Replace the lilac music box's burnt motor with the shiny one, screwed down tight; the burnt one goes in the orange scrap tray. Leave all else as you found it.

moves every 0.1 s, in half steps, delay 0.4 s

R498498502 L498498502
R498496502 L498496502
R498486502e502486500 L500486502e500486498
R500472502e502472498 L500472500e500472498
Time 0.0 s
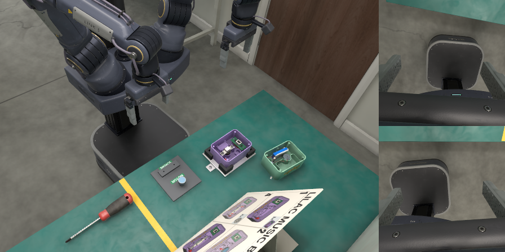C551 R477666390500600500428500431110e410582422 L543659445500600500428500431110e520582518

R500458502e502460498 L498458500e502460498
R498448500e500456500 L498448502e500456502
R498442502e498454502 L498442502e500454502
R498450502e500456500 L498450502e500456500
R500456502e502458500 L498456502e500458498
R500456500e502456500 L500456502e500456498
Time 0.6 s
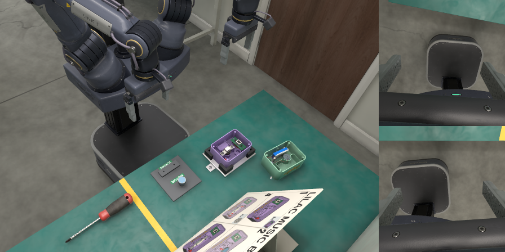C551 R477661390500600500428500431110e409578422 L543654445500600500428500431110e520577518

R500456502e502456500 L498456502e500456498
R498456500e500456498 L498456502e502456498
R498454502e500456498 L498456502e502456500
R498454502e500456500 L500454502e500456500
R500452502e500454500 L500452502e500456498
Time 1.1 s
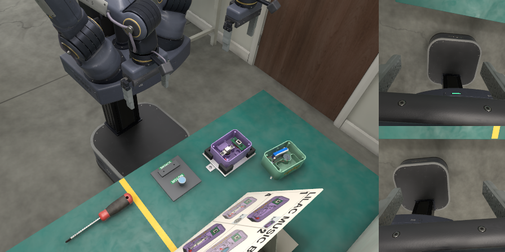C551 R477649390500600500428500431110e409567423 L543642445500600500428500431110e520566518

R498456502e502456500 L498456502e500456498
R498458502e502456498 L498458500e502456498
R498462502e504456498 L498462500e502456498
R498474500e503464496 L498474502e502464498
Re504480498 Le502480498
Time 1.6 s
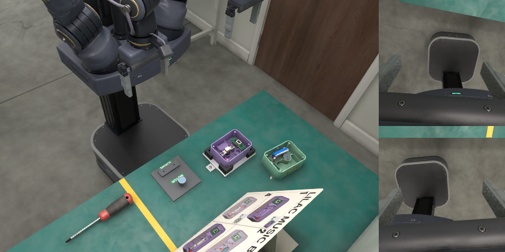C551 R477638390500600500428500431110e409555423 L544631445500600500428500431110e520555518

hold
hold
hold
hold
B501499500
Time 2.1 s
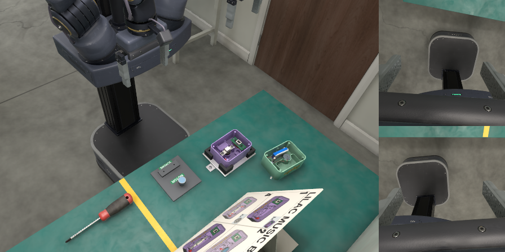C551 R476630390500600500428500431110e410546422 L543623445500600500428500431110e520545518

B505492503
B512480509
B520466515
B525457519
R498500496 B528452520
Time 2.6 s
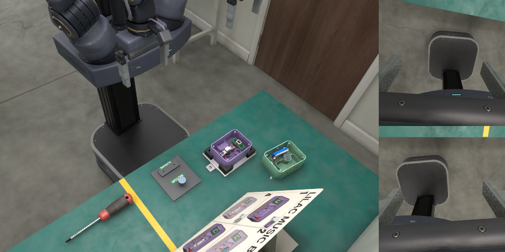C551 R476630390500600500428500431110e410546422 L543623445500600500428500431110e520545518

B526457519
B521465515
B512479509
hold
hold
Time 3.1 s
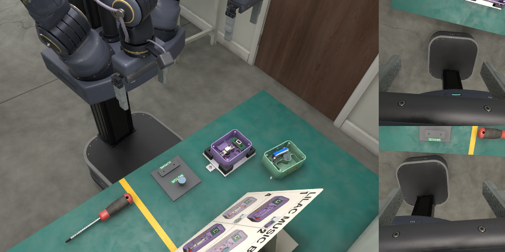C551 R477630370500600500432500427110e408546401 L540623428500600500432500427110e514545502

hold
hold
hold
hold
hold
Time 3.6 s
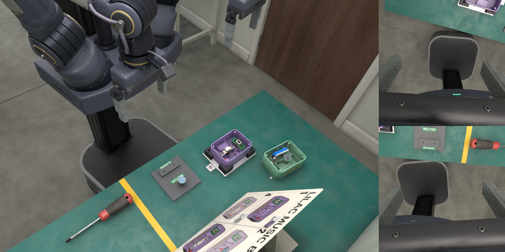C551 R477629363500600500434500425110e408546390 L540623423500600500434500425110e511545494

hold
R488516487500510500460
R474534471500522500460
R457552451502544498460
R448554440502564498500
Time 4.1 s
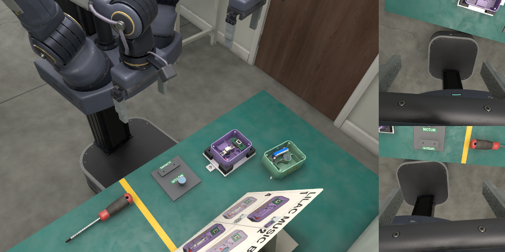C551 R477630363500600500434500425110e408546389 L540623423500600500434500425110e511545493

R441552435502580498460
R443546435502586500460
R446542438502586500472
R448542440502588500500
R450546442502588500500
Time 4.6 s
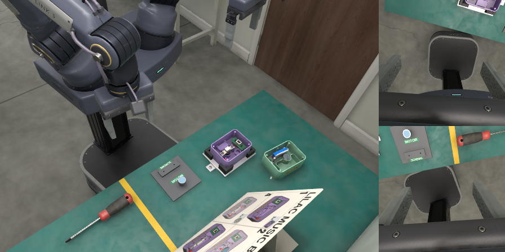C551 R469640352501600501412501453075e408546388 L540623423500600500434500425110e511545494

R453554444502588500500
R457572451504584499500
R462592454504580499500
R474600469502562500500
R484600482500546500500
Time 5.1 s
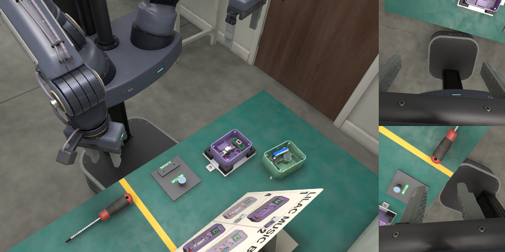C551 R456652336503600503404502528042e410548383 L540623423500600500434500425110e511545494

R493582495500526500500
R498556500500512500500
R500528502500504500500
R500508502
hold
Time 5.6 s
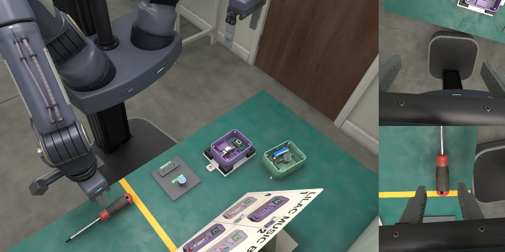C551 R449674328504600504433500574042e420556370 L540623423500600500434500425110e511545494

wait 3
R499496504
hold
hold
R500498502
hold
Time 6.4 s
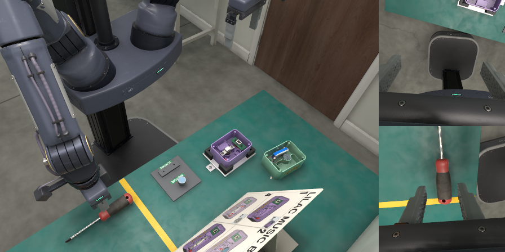C551 R449682327504600504437500578042e423560366 L540623423500600500434500425110e511545494

hold
R496524501500502500500
R494550499
R494572499
R496576501
R498568502
R499556504
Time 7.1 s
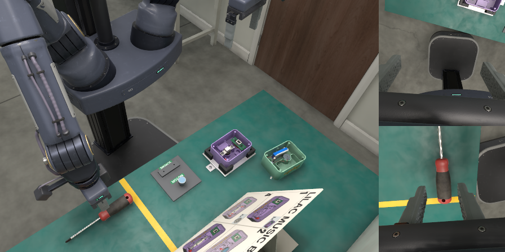C551 R448683328505600504437500578042e424560365 L540623423500600500434500425110e511545494

R501544504
R501538504498500500460
R502522502498500500460
R500506502500500500460
hold
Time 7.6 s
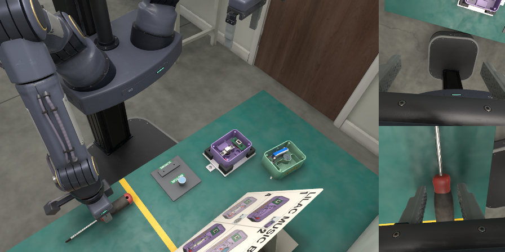C551 R448700327504600504437500578042e429571355 L540623423500600500434500425110e511545494

hold
R500498502500502500473
hold
hold
R498472500 L497504476500502500460
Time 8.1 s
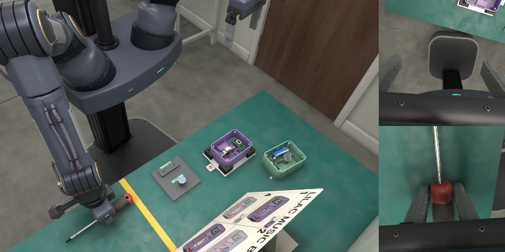C551 R448706328504600504437500578033e430575352 L540623423500600500434500425110e511545494

R498446500 L495506448500506500460
R502422502501500494500e460450533 L489502417502512502460
R509410509509500489500 L483494395502518502500
R533396522517500476500 L477488380500522500500
R563396538526502464500 L474488378498522498460
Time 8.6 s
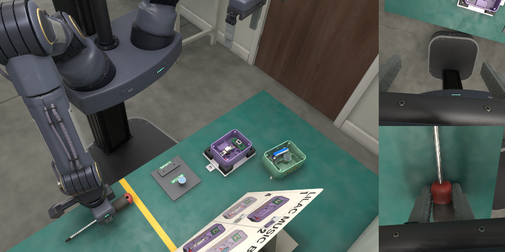C551 R448704328504600504438500579026e430574353 L540623421500600500434500425110e511545492

R592408555532504454500 L481502383496520499500
R613424566538502447500 L488518393496518499500
R624444573539502445500 L498522418498514498500
R626456575541502444500 L499516446498508500500
R629462578541504442500 L499508474498504500500
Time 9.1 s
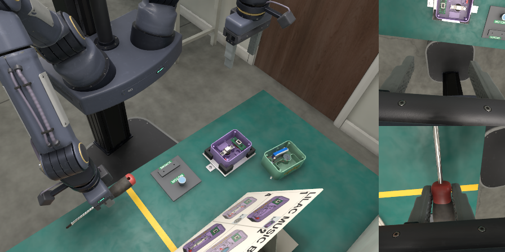C551 R454681331520597513439501579026e417561363 L535622394499600502423501436070e515551469

R629464576541504444500
R629466578540502447500
R626468575538502449500
R624468573536502451500e520610435
R620466570533502456500
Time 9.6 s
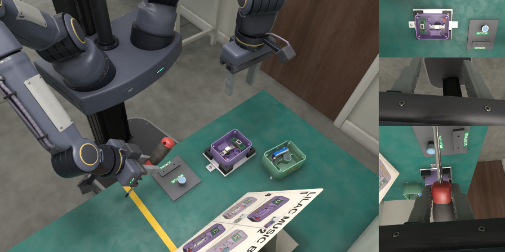C551 R485667348560569541442502581026e411567357 L534626375500600500417500445056e516560451

R611462567529502462500
R605460563524502469500 L501498504
R579468548516502480500
R555476533508502487500
R527486519
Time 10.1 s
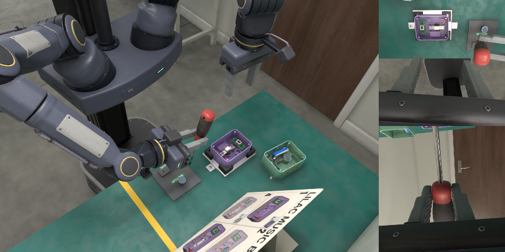C551 R514660365579526555443501582026e415590342 L534626375500600500417500445056e516561451

hold
R501500504502500500500
R501500504
hold
hold
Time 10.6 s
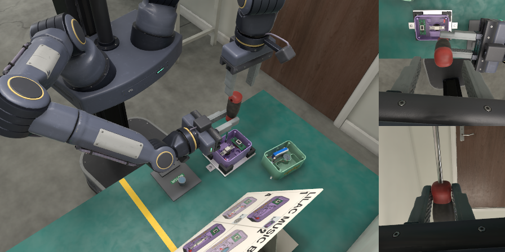C551 R535652376583500556444500583026e424604338 L534626375500600500417500445056e516560451

hold
L499498504
hold
hold
L499498504
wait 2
L501516504
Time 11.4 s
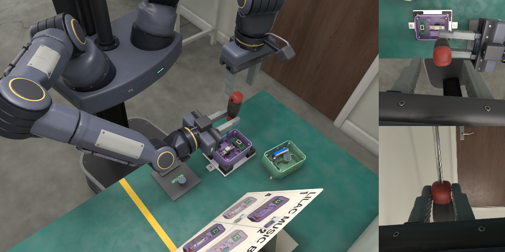C551 R535652376583500556444499583026e424604338 L533626375500600500417500445056e516560452

L499536504
L499550506500498498500
L499556506
L501554504
L501552504
L501546504
L501536504498500500460
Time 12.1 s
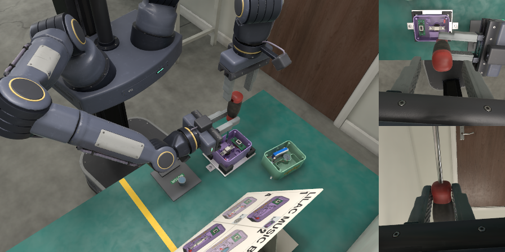C551 R535652376583500556444499583026e424604338 L533632375500600500417500445056e516561451

L498520502498500500460
L498508502500500500460
L498500502500500500460
L498498502500500500467
hold
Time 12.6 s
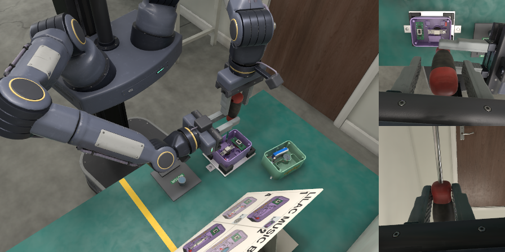C551 R535652376583500556444499583026e424604338 L534645376501600500417500444056e518563450

L501498504
hold
hold
hold
hold
R498498502500500500524
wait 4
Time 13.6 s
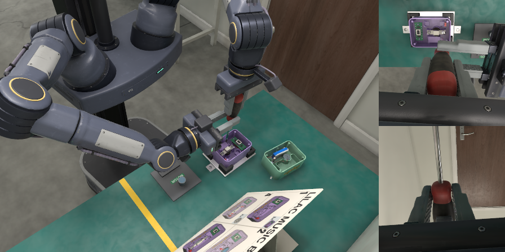C551 R535652377583500556444499583026e425604338 L533646376500600500417500444029e518563449

hold
R489498495
R469498482
R447500466496500501480
R434500460494500499500
R435502462475498495500 L498502502500492500500
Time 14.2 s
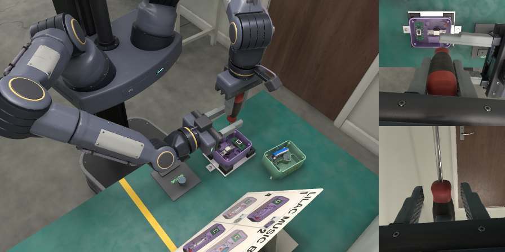C551 R535652377583500556444499583050e424604338 L533646376501600500417500444029e518563449

R442506469448496490500 L500512500500476500500
R453512478426492489500 L500520500500458500500
R462514487418486488500 L500522500500444500500
R469514494414480489500 L500524502498444500500
R473514497414476489500 L500526502498454500500
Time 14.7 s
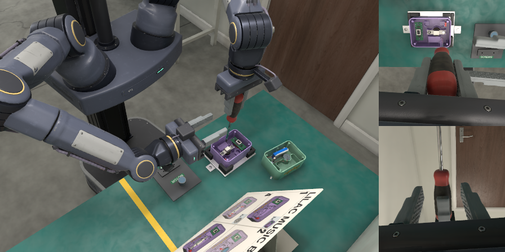C551 R522652368583503556444506583045e415599339 L533646376501600500418500443029e518563449

R476516501416472488500 L500522502500472500500
R476516501418466490500
R478514501418460492500 L500502502500496500500
R480514501423456496500
R478514503425450495500
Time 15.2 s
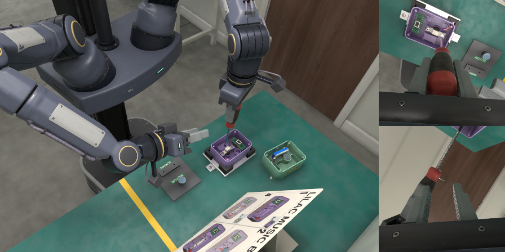C551 R513656364578534553439562549030e410584345 L533652375500600500449500414029e515564446

R476514503427446497500
R478514501432444501500
R478514501434440502500
R478512503440438506500
R476512503440432508500
